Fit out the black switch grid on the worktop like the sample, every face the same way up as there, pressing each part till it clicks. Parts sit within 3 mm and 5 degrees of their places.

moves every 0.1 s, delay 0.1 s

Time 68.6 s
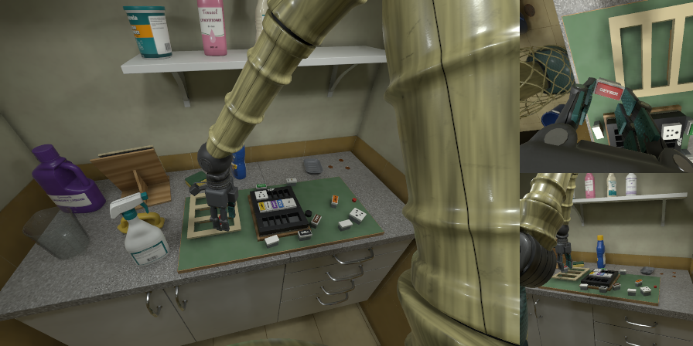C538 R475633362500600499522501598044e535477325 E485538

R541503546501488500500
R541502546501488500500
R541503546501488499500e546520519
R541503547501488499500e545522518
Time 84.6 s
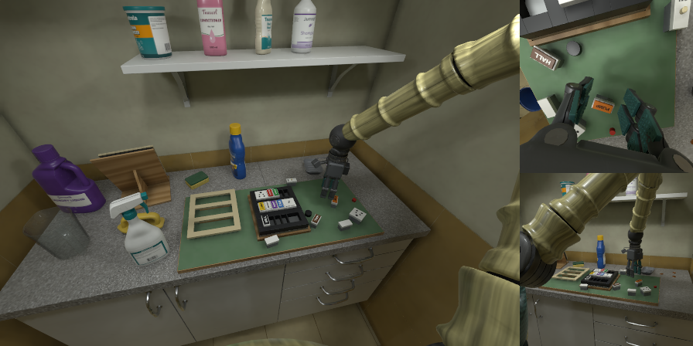C538 R572642403499600500533500594054e611499329 E485538

hold
hold
hold
R500515500
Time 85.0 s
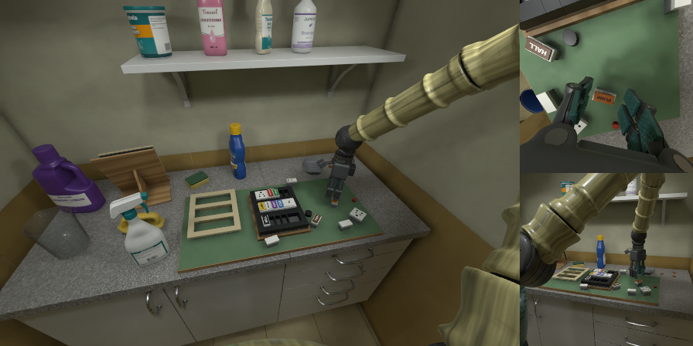C538 R575642403500600500536500593054e613499327 E485538

R500527499
R500523499
R500508500500500500480
R500500499
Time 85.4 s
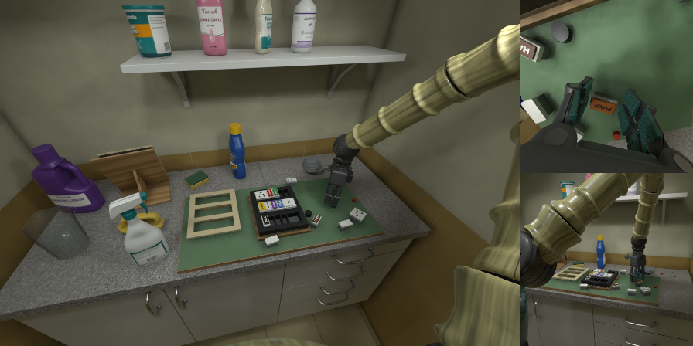C538 R575651402500600499536500593053e611502331 E485538

hold
hold
R499496500e504499497
R499478499e507491487
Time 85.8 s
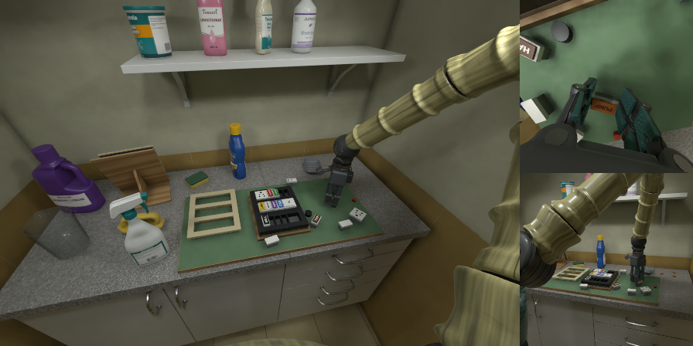C538 R575650402500600500536500593044e611502331 E485538

R498459499500503500500e505481478
R492457500500521500500e488473482
R485468501500539499500e466470492
R476484504499548499500
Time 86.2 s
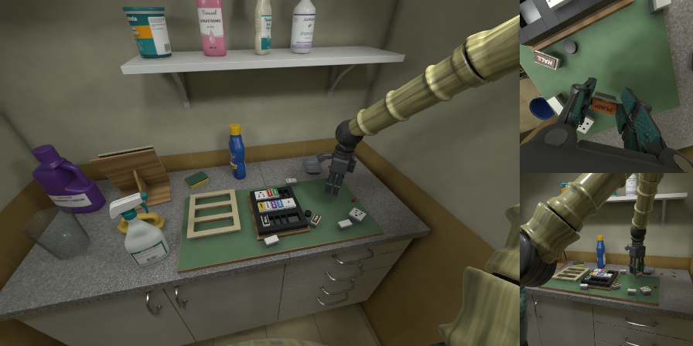C538 R573636403499600500555500583044e610495325 E485538

R468494505499549499500
R466500504499549499500
R465501504500549500500
R465501504500549500500
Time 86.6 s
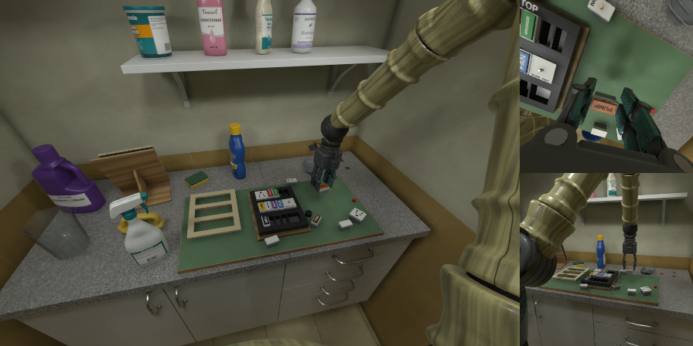C538 R560633405500600500597500524044e586485328 E485538

R466501504500549500500
R466502504499549500500e442498505
R465502504499549500500e443500504
R465502504500549500500e441502502
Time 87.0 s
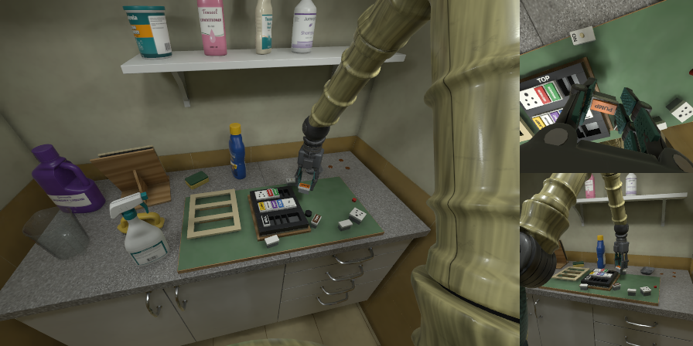C538 R545634407500600500588500452044e559482332 E485538

R466502504500549499500e441504499
R467501504499548499500e442507497
R470501504499543500500
R481501503500526500500
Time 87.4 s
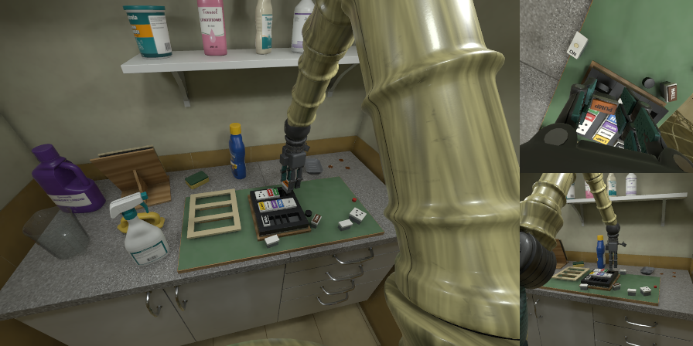C538 R530635409500600499534499406044e533484332 E485538

R494501500501509500500
R501500499
R501499499500500501500
R500501500
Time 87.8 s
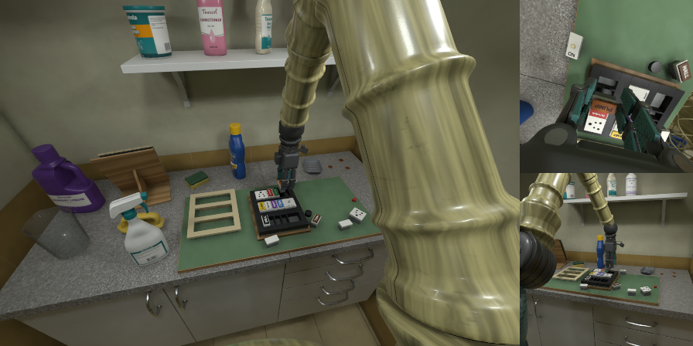C538 R527635409500600500519500402044e524485332 E485538

R500509500
R501516500
R501516500
R500512500
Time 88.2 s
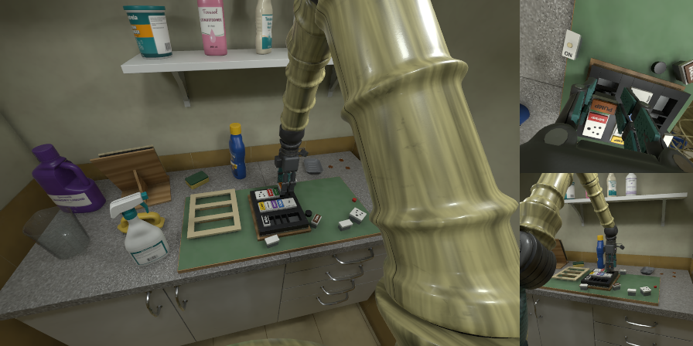C538 R528640409500600500519500402044e525487334 E485538

R500513500
R500518500
R500521500
R500522500
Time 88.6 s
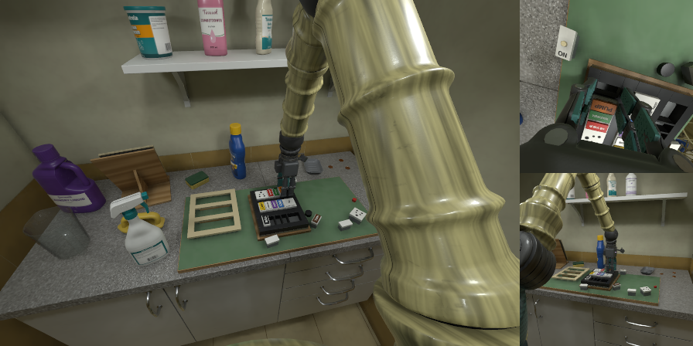C538 R528645410499600500519500402044e526491338 E485538

R500520500
hold
hold
R501508501
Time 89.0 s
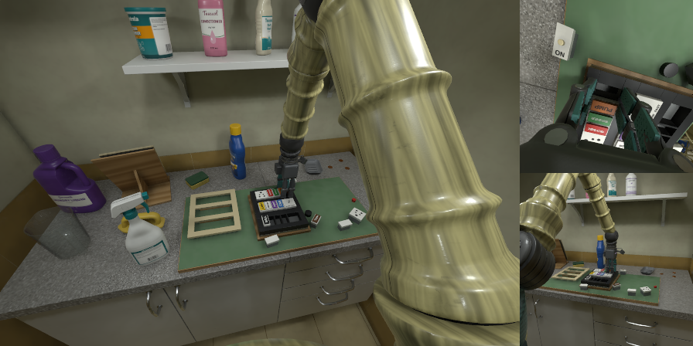C538 R528647410498600500520501402044e527492340 E485538

R501501501500500498510
R501499501
hold
hold
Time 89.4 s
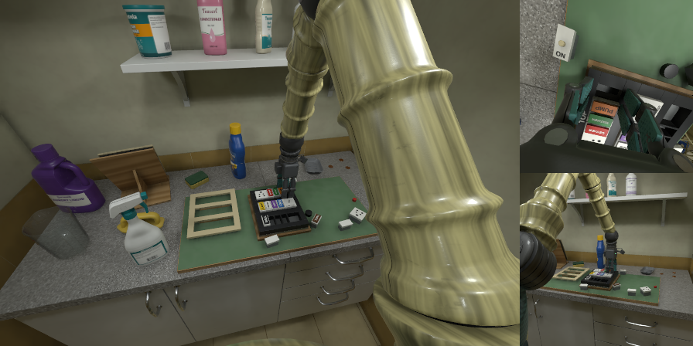C538 R528646410499600500520500402054e526491338 E485538

R501497498500499499500
R509487492500492500500
R519476485500482500500
R533481474500470500500
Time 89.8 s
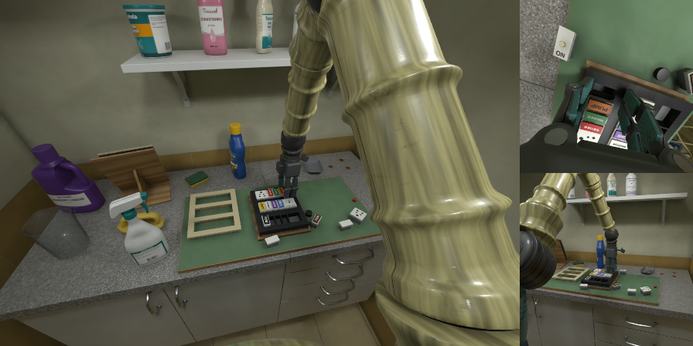C538 R531643407500600500528500404054e527489336 E485538

R544494465500461500500
R548503462500457501500
R548504462500456501500
R548503461500456500500e566491485
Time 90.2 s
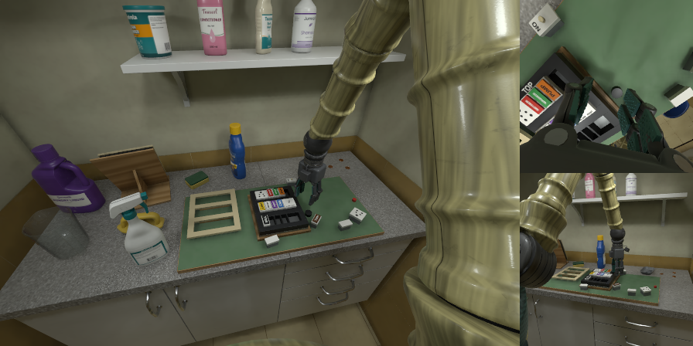C538 R549640392499600500576501435054e550480330 E485538

R548502462501456500500
R548502463500456500500
R546503464500458499500
R539503469500465499500
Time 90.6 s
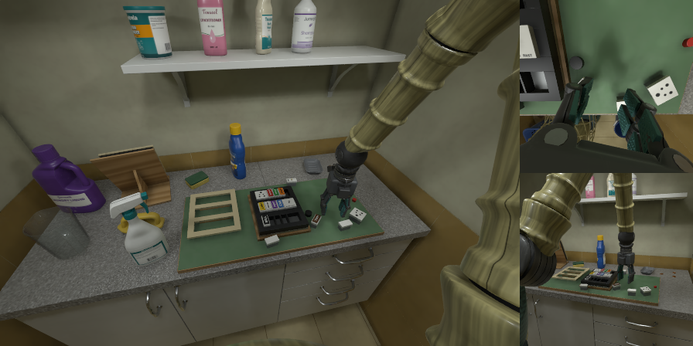C538 R570641376499600500600501496054e579478322 E485538

R530501476500473499500
R517500487500485499500
hold
hold
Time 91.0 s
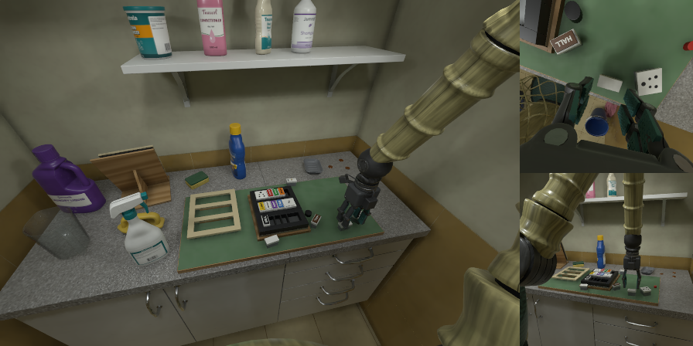C538 R580642367499600501596500529054e594477314 E485538

hold
R500514500
R501527500500500500500
R501523501
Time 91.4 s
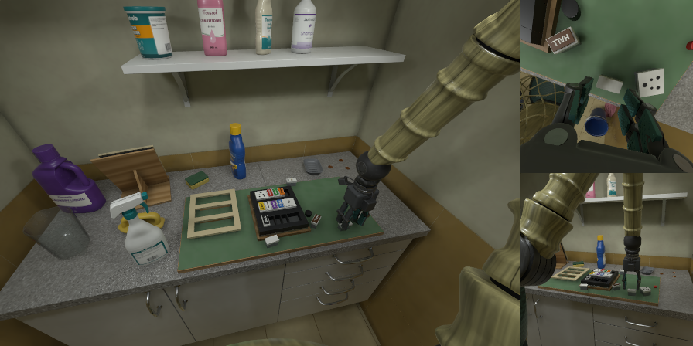C538 R580646368500600500596500529054e593479317 E485538

R500508501500500500480
R499499499
hold
hold
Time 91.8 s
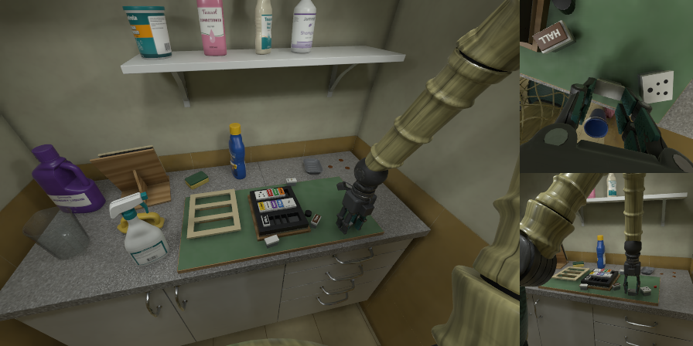C538 R581650368500600500596500529044e592482322 E485538

R500498501
R500481500
R497463499500498500500e513482467
R485457499500486500500
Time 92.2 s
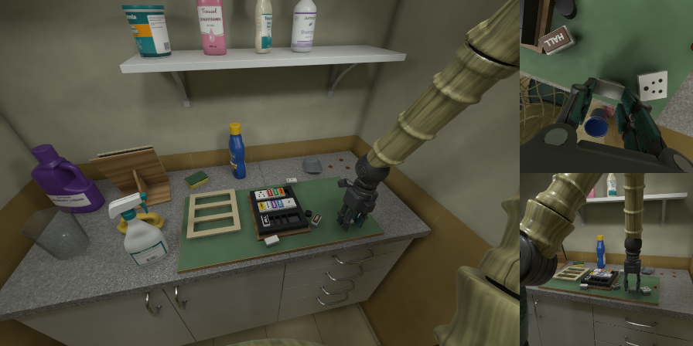C538 R580645367500600500596500529044e592480318 E485538

R472464501500474500500
R457481504500467500500
R446495505500465500500
R442502505500464500500
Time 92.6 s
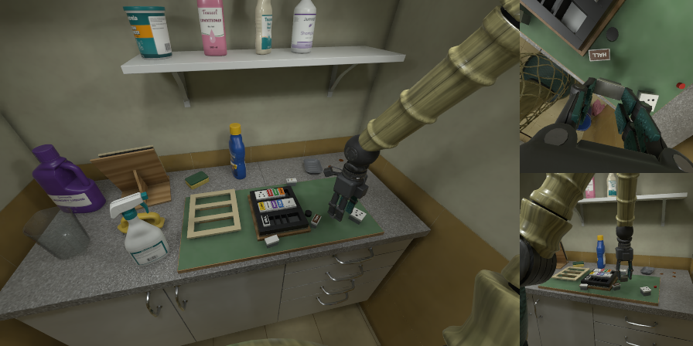C538 R566633369501600500577499563044e596474308 E485538

R441503504500464501500e494512524
R442503504500464502500e495514525
R443503504500464502500e491515525
R442503505500464501500e488516526
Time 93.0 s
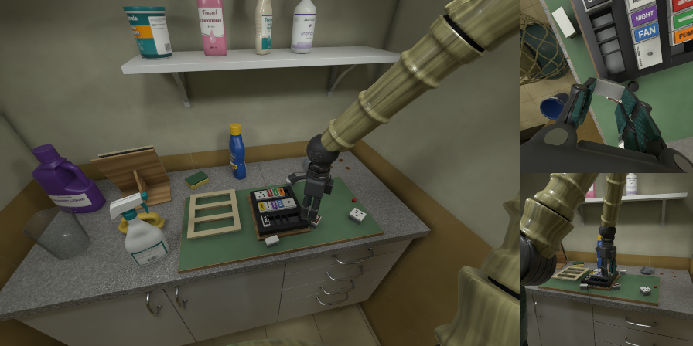C538 R541634371501600500534500594044e590478318 E485538

R443502504500466501500
R453502503500471501500
R465502503500478501500
R481501501500488501500
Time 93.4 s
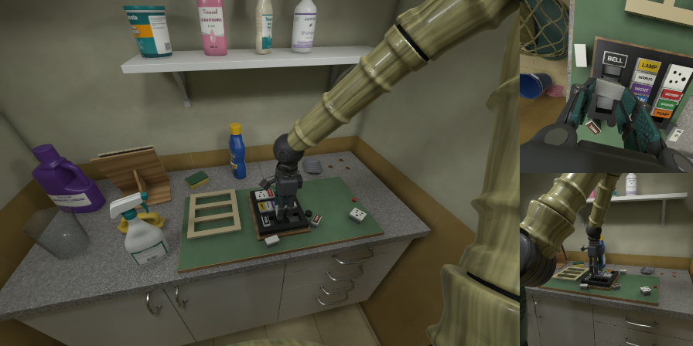C538 R520635373501600500487500599044e584484328 E485538

R493500500
hold
hold
R499510500
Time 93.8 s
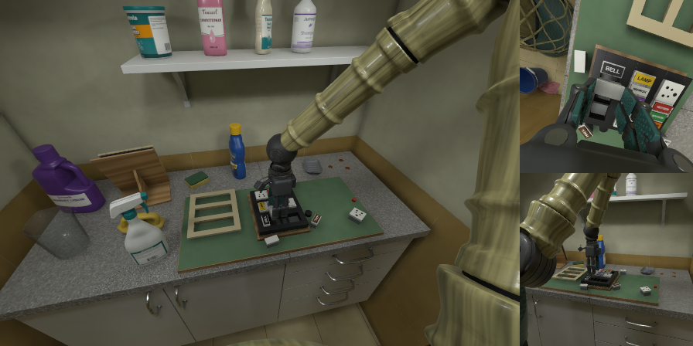C538 R516635374500600500481500598044e582486331 E485538

R498518499
R498518499
R499513500
R500514500
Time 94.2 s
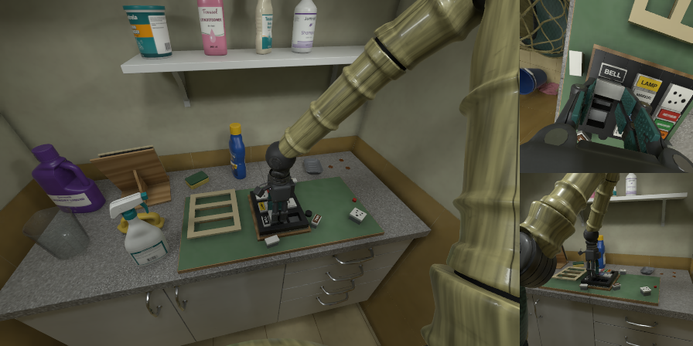C538 R516641373500600500481500598044e579487334 E485538

R500517500e493508511
R500521500
R500522500
R500518500
